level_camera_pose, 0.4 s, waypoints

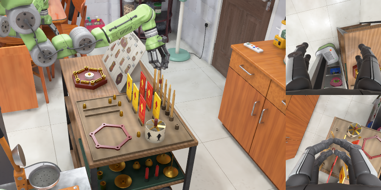R 122 736 1347, 36 88 -30, -74 8 -67, 0, tips 19 -6 146, 18 7 146, -18 8 146, -18 -9 146. L -570 859 1899, 0 100 0, 99 0 12, 126, tips 18 74 147, 18 -74 147, -18 -74 147, -18 74 147. Base. Camera 1028, 2 56 83, 100 -4 0
R531684587536588470426508433000t500500500i500500500m500500500r500500500 L358715725500600500599500512126t500500500i500500500m500500500r500500500 B500500500

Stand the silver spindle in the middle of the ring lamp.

R506679615536588470422511438000t500503499i500496498m500495498r500506498 L357715725
